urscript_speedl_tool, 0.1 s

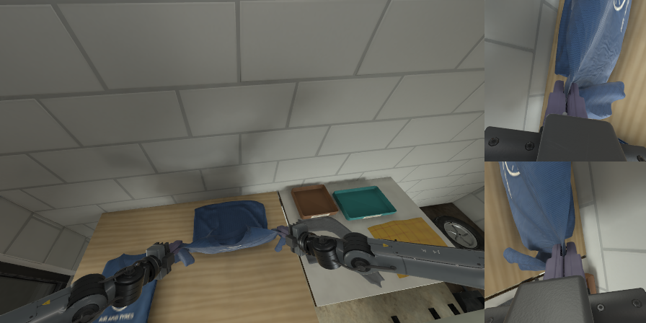R 159 686 244, -42 72 55, -11 -65 76, 5. L -246 685 186, 25 71 65, 11 65 -75, 6. Base. Head -8 48. Camera 1038, 0 74 67, 100 0 0

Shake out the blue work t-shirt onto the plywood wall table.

speedl(in_tool([-0.011, -0.153, 0.015, 0.00, 0.00, 0.00]), a=5) # right
rq_move(255) # right
speedl(in_tool([-0.007, 0.154, 0.006, 0.00, 0.00, 0.00]), a=5) # left
rq_move(236) # left
set_base([0.000, 0.000, 0.00])
set_head([0.00, 0.00])
